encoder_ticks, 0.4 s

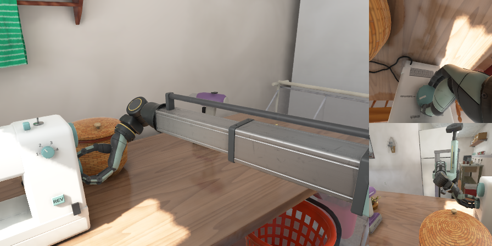R joints -25 89 215 226 52 -87 122, 764 549 155, -7 99 -9, -40 -11 -91, 50, tips 16 14 124, 21 79 125, 4 78 125, -12 72 122. Torso joints 523. Camera 28 509 514, 89 -33 -33, -35 -94 -2
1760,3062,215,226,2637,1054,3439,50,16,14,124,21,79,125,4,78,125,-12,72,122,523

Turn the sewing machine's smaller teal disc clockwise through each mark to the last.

1762,3064,233,238,2667,952,3608,35,19,33,121,20,66,123,4,71,124,-12,72,122,523
